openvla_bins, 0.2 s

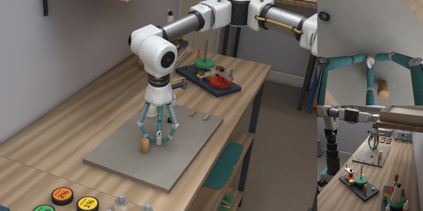R 0 92 1314, 0 78 63, -8 63 -78, 23, tips 0 -17 200, 15 9 199, -16 9 199. Base. Camera 746, 6 -88 -47

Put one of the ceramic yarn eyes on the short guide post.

128 130 129 128 128 128 21 128 131 128 126 127 128 130 127 128 128 128 128
